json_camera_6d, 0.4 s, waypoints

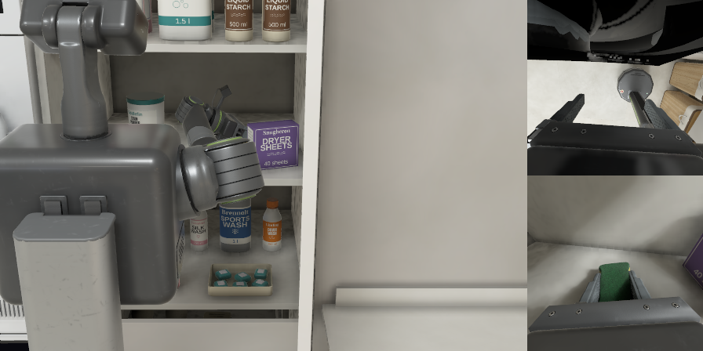R -14 -106 1796, 86 30 42, 32 33 -89, 48. L -611 9 1343, -1 94 35, 100 0 1, 110. Camera 1788, 1 -94 -35
{"right": {"position": [-0.014, -0.106, 1.796], "rotation": [0.407, -0.894, -0.190, 0.319, 0.334, -0.887], "gripper": 0.048}, "left": {"position": [-0.611, 0.009, 1.343], "rotation": [-0.014, -0.346, 0.938, 1.000, 0.001, 0.015], "gripper": 0.110}}

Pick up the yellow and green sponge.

{"right": {"position": [-0.043, -0.133, 1.768], "rotation": [0.428, -0.896, -0.117, 0.414, 0.310, -0.856], "gripper": 0.046}, "left": {"position": [-0.610, 0.009, 1.344], "rotation": [-0.014, -0.347, 0.938, 1.000, 0.002, 0.015], "gripper": 0.110}}
